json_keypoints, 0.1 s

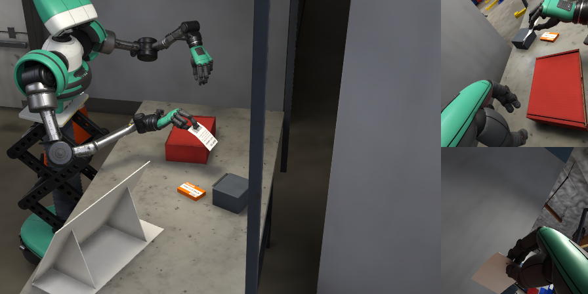R 631 -171 976, 91 -17 -38, 38 -6 92, 0, tips 15 41 124, 24 53 125, 7 54 125, -10 42 60, -21 41 54. L 571 157 1019, 0 -1 -100, -65 76 -1, 36, tips 15 -21 124, 23 -72 125, 6 -72 125, -10 -40 66, -21 -39 60. Base. Camera 1125 -2053 2071, -17 84 -52, 98 21 0
{"right": {"points": [521.6, -150.9, 1022.3, 626.8, -170.3, 967.0, 634.3, -171.6, 985.5], "thumb": [14.9, 40.7, 123.9], "index": [23.9, 53.5, 125.4], "middle": [6.6, 53.6, 124.6], "ring": [-9.8, 41.7, 60.0], "little": [-21.1, 40.7, 54.2]}, "left": {"points": [571.1, 157.4, 1138.9, 553.0, 177.8, 1018.8, 589.3, 135.3, 1019.1], "thumb": [15.3, -21.3, 124.4], "index": [23.4, -71.9, 125.3], "middle": [6.2, -72.4, 125.1], "ring": [-9.7, -40.2, 66.1], "little": [-21.3, -39.1, 59.6]}, "base": [0.0, 0.0, 0.000]}

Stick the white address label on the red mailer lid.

{"right": {"points": [494.4, -105.6, 1020.9, 600.7, -116.7, 965.6, 608.4, -117.4, 984.0], "thumb": [14.0, 43.2, 123.1], "index": [22.9, 52.3, 125.1], "middle": [6.5, 52.4, 124.0], "ring": [-9.9, 41.6, 59.1], "little": [-21.4, 40.7, 53.5]}, "left": {"points": [580.5, 144.0, 1125.5, 564.6, 165.6, 1005.3, 598.3, 121.0, 1005.8], "thumb": [15.2, -20.3, 124.7], "index": [23.1, -72.3, 125.8], "middle": [6.1, -71.8, 125.1], "ring": [-9.8, -40.0, 66.6], "little": [-20.9, -39.4, 60.1]}}
